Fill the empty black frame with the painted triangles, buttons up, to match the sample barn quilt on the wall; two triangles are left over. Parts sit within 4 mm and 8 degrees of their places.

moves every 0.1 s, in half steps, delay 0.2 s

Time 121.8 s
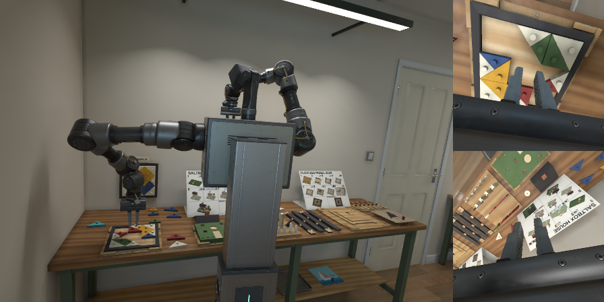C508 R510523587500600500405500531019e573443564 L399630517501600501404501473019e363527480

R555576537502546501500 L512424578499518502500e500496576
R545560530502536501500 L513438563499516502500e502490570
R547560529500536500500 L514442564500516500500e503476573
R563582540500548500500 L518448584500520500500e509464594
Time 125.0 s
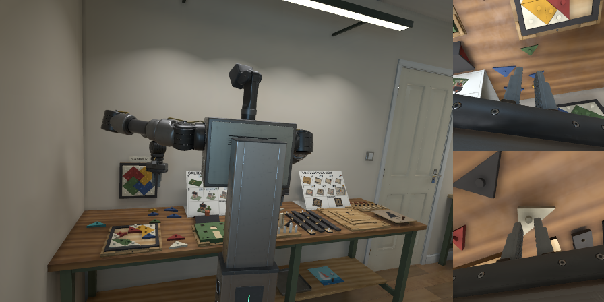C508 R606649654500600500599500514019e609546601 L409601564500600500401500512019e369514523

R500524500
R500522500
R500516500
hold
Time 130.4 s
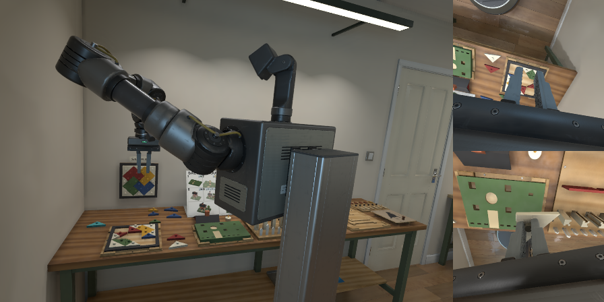C508 R510601570500600500578500562010e569507574 L421556459500600500408500460019e404473402

B551503574
R496502501 B554503577
R497500501 B555504577
B553504575
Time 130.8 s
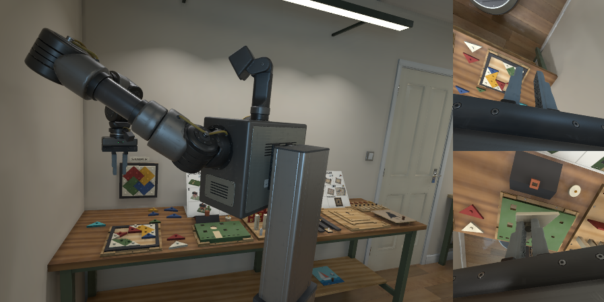C508 R471601573500600500566500575010e524507590 L403557449500600500417500444019e397473389

B549503570
B543503559
L503498497 B534502547
B524501534
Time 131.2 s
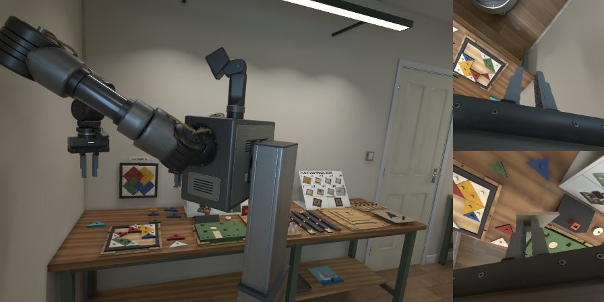C508 R428602570501600500549500587010e478507597 L386557434501600500430500429019e393473374

R510498501 B512501517
L509496503
hold
R506498502
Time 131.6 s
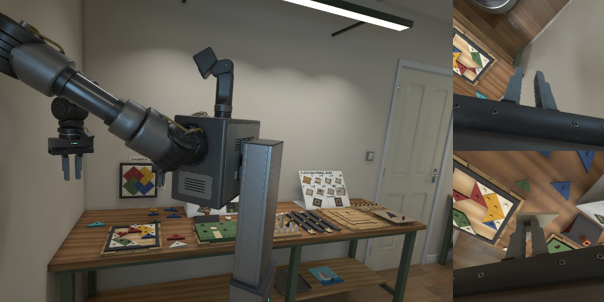C508 R415602567500600500543500590010e462507597 L382557428501600500435500424019e393473369

hold
L494502500
hold
hold
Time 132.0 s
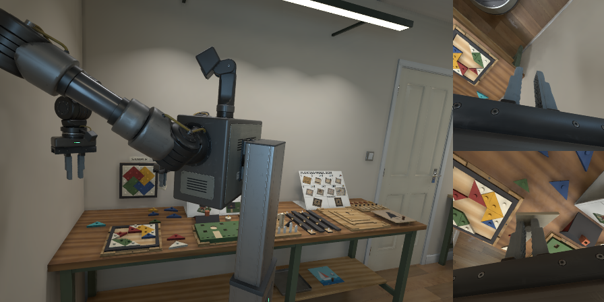C508 R416602567500600500544500590010e463507597 L383557429500600500435500424019e392473370

hold
R503498491500488500500
R501498477500472500500
R501500458500448500500
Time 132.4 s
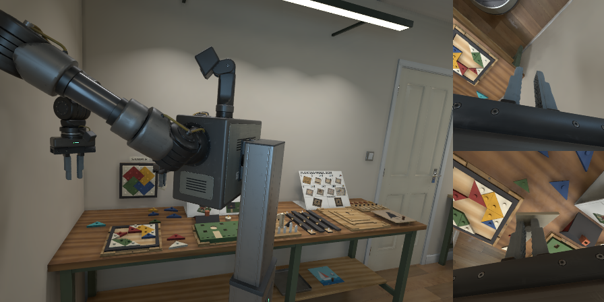C508 R417601567500600500542500591010e463507597 L383556429500600500435500424019e392473370

R503502440500428500500
R506506424500410500500
R508514418500400500500
R510526415500392500500e453502457
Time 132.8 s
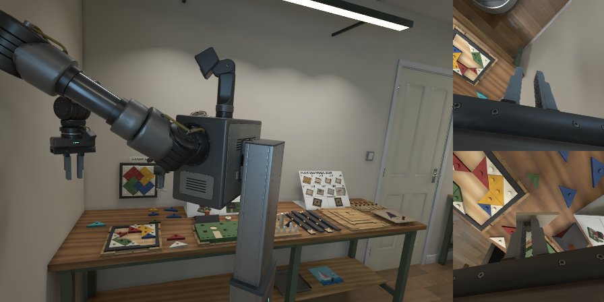C508 R417602556500600500498500600010e458506593 L383557429500600500435500424019e392473370

R508536414498392499500e446508446
R506548413498392499500
R508558414500394500500
R510570415500394500500
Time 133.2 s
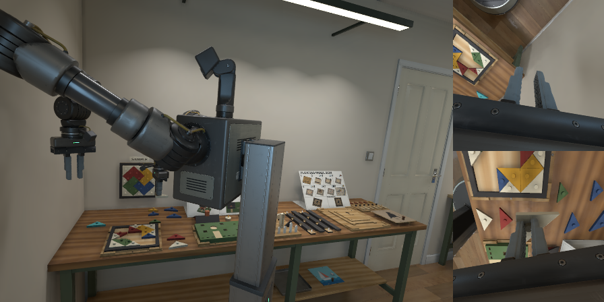C508 R419610538500600500426500567010e448508583 L383556429500600500435500424019e392472370

R508578414500392500500
R507588416500394500500
R507596416497396501500e452566416 Le502500501
R506594424497406501500e462566420
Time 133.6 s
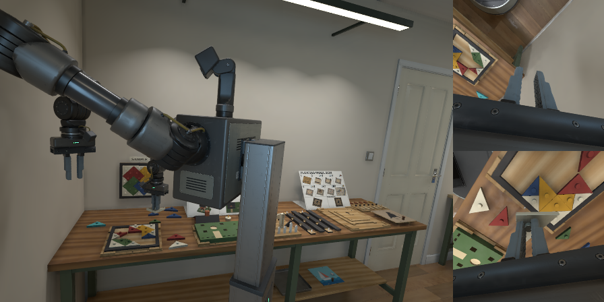C508 R420624523500600501400500510010e437519569 L383556429500600500435500424019e392473370

R505584436499420502500e475568437
R505568455499442502500e490570461
R504552474500464500500e498556476
R502538488500484500500e501540485
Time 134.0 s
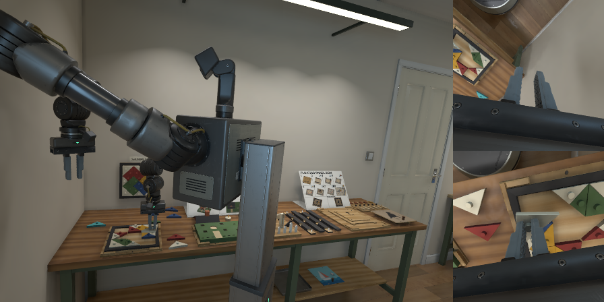C508 R421641510500600500410500456010e432532557 L383557429500600500435500424019e393473370

R501530496500494500500
R500518500
hold
hold
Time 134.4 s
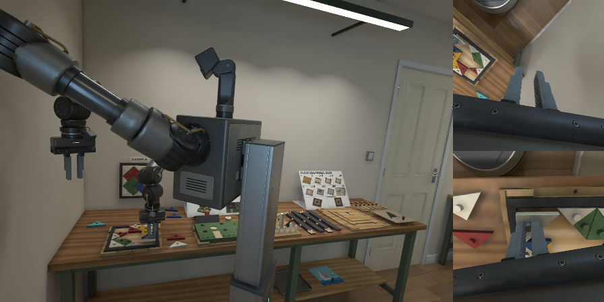C508 R421647509500600500414500449010e432538555 L383556429500600500435500424019e393473370

hold
R499502502
R497506501
R497510501
R500512500
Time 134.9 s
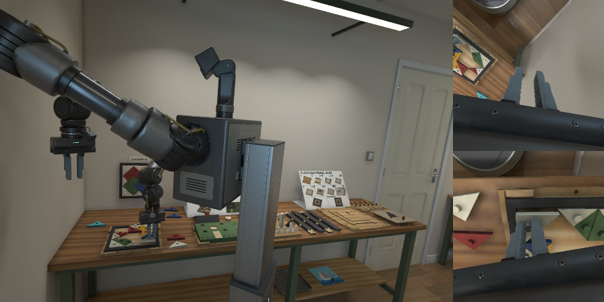C508 R421648509500600500414500450010e432539555 L383556429500600500435500424019e393473370

R501512498
R503512499
R503512499
R503510499
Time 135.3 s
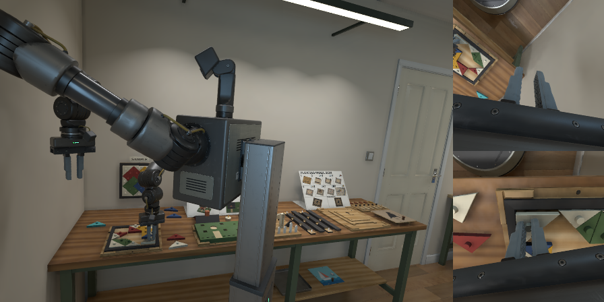C508 R421650509500600500414500449010e432541554 L383556429500600500435500424019e393473370

R503506499
hold
R500502500
hold
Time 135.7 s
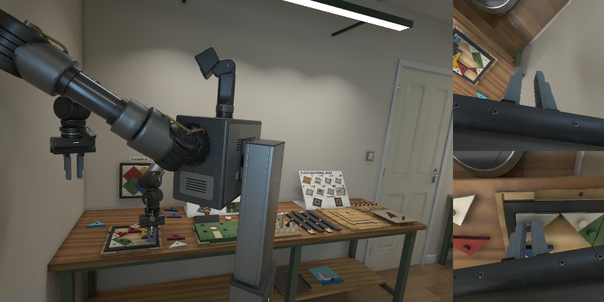C508 R421651508500600500414500450010e432542554 L383556429500600500435500424019e393473370

hold
hold
R502500501500500500510
R502500501500500500509
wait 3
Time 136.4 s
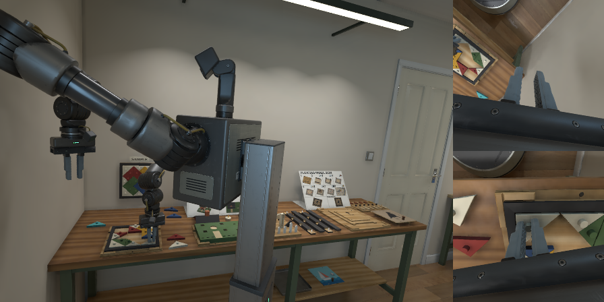C508 R421652508500600500414500449013e432542554 L383556429500600500435500424019e393473370

R500498500
R500490500500506500500
R504474501500520500500
R510466501502540501500
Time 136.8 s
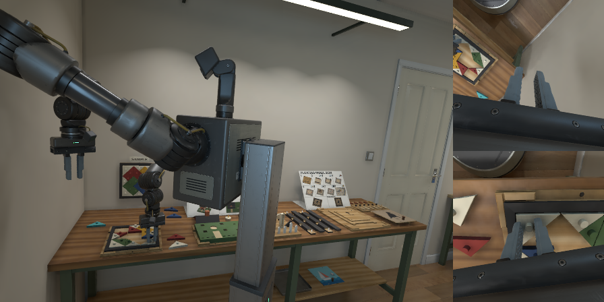C508 R422651508500600500413500450019e432542554 L383556429500600500435500424019e393473370

R514470503502560501500
R520482504502578501500
R523490506502592501500
R526496504502600501500
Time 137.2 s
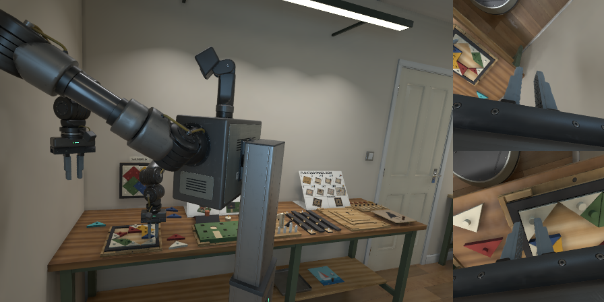C508 R425645509500600501400500493019e433540557 L383556429500600500435500424019e393473370

R524496504504604499500
R526498504503606497500
R526498504503606499500e511518512
R526500504503602499500
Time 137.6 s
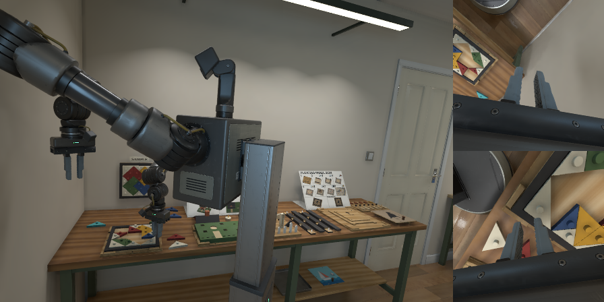C508 R429645510502600503419500559019e436545560 L383556429500600500435500424019e393473370

R526498504503600499500
R526498504501602496500
R526500504499606496500e513506519
R527500503499608496500e509498518
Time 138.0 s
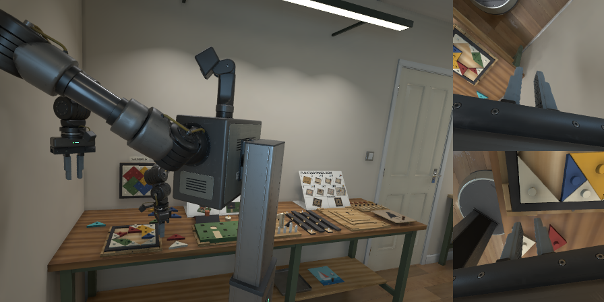C508 R434644511505600501476500597019e439549563 L383556429500600500435500424019e392473370

R524500504501604498500e514506522
R525500502499604497500e522518529
R525500502499606497500
R527500503497606497500
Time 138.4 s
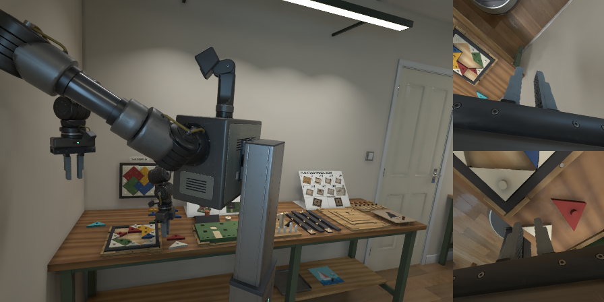C508 R439644511506600497537500593019e441550568 L383557429500600500435500424019e392473370

R525500502497602497500
R525502502497602497500
R522502503496602499500
R522504503496602499500
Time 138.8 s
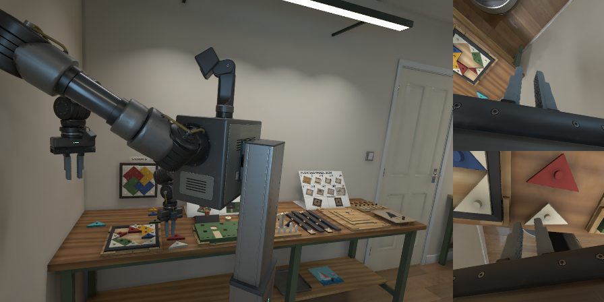C508 R443644512504600491588500547019e448555574 L383556429500600500435500424019e393473370

R520502503496604499500e528520522
R522504503496606499500e525518515
R521502505497604501500
R522506503497598501500e511512506
